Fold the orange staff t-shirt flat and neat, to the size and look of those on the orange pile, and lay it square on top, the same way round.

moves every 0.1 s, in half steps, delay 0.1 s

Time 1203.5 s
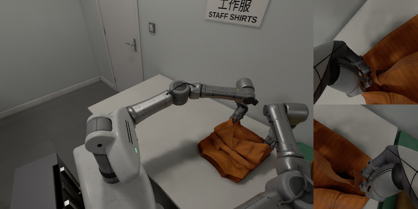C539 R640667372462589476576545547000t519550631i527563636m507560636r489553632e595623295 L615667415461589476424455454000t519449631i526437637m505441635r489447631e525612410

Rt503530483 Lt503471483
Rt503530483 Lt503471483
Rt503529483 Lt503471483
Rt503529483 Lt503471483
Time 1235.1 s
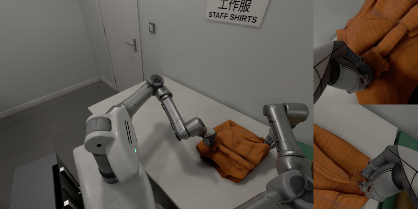C539 R640667372462589476576545546000t519550631i527563636m507560636r489553632e595621295 L571687388503600502415503448000t520444631i527440636m506453630r489447632e493618442

Rt503530483 L498486500t503472482e498488500
Rt503530483 L498480498t503472482
Rt503529483 L500478498t503472482
Rt503529483 L500476498502500498500t503472482
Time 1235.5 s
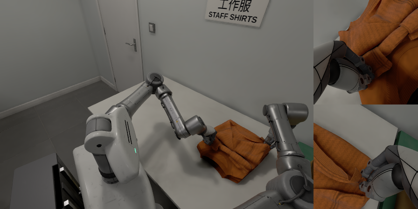C539 R640667372462589476576545546000t519550631i527563636m507560636r489553632e595621295 L571684388503600502415504448000t520444631i527440636m506453630r489449632e492616442

Rt503530483 L500472498t503472482
Rt503530483 L501470494t503472482
Rt503530483 L506468489t503475485i493523489r500498500
Rt503529483 L511468482t504481489i494519492m500499501r500496500
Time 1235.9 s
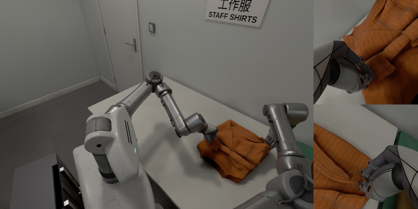C539 R640667372462589476576545546000t519550631i527563636m507560636r489553632e595621295 L571679387505600503415505448000t520444631i527440636m506453630r489449631e492613442

Rt503529483 L516468477t503488493i496515495m500497502
Rt503530483 L520470472t501495496i497511497m500495503e527478479
Rt503530483 L522470472t500502499i498507498m500494503
Rt503530483 L520472472t499506501i498502500m500493504
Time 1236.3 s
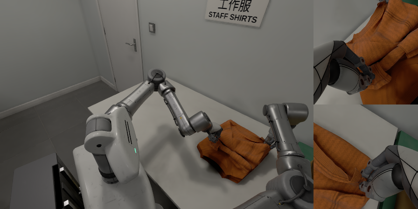C539 R640667372462589476576545546000t519550631i527563636m507560636r489553632e595621295 L575673383504600503415505448000t519447631i528441637m506452631r489445631e496609439

Rt503529483 L516476477
Rt503529483 L509484484t499504500
Rt503530483
Rt503530483
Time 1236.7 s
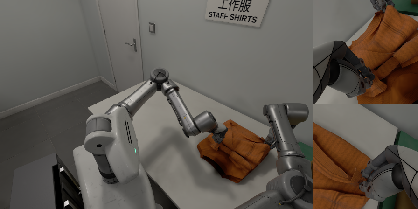C539 R640667372462589476576545547000t519550631i527563636m507560636r489553632e595621295 L578669379504600503415505448000t519451631i526441637m506450633r489445632e500606435

Rt503530483 L498498500
Rt503529483 Li500502499m500497501
Rt503529483
Rt503530483
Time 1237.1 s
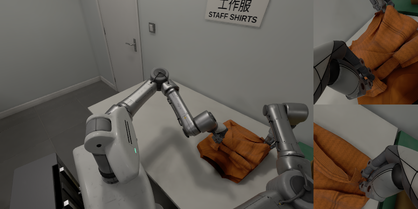C539 R640667372462589476576545547000t519550631i527563636m507560636r489553632e595621295 L578669379504600503415505448000t518453631i526443636m506446635r489445632e500606435

Rt503530483 Lt500499500
Rt503530483 Li499501500
Rt503529483
Rt503529483
Rt503530483 Li499502499m500501500
Rt503530483 Lt500499501
Rt503530483
Rt503529483 Li500502499
Rt503529483 Lt500499500
